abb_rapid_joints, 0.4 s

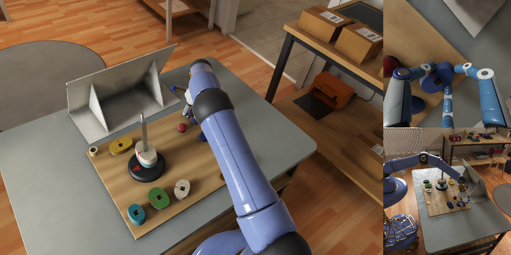R joints 25 66 -31 58 34 50 39, 575 -427 31, 16 -17 -97, -9 -98 16, 47, tips 0 -34 146, 22 12 144, -29 20 146. Torso joints 503. Base. Camera 115 278 861, 37 -56 -74, -79 -61 6
MoveAbsJ [24.6,65.7,-31.2,58.3,33.9,50.3,39.0], vmax, fine, tool0;
g_MoveTo 47.0;
Set_thumb [0.0,-34.3,146.3];
Set_index [21.5,12.3,144.1];
Set_middle [-29.4,19.9,146.4];
Set_torso [502.7];
Set_base [0.0,0.0,0.0];

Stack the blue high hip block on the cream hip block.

MoveAbsJ [20.3,58.8,-34.4,63.1,33.6,53.8,38.5], vmax, fine, tool0;
g_MoveTo 32.1;
Set_thumb [0.0,-27.1,144.6];
Set_index [21.4,11.7,143.9];
Set_middle [-23.0,10.4,143.7];
Set_base [0.1,0.2,0.0];
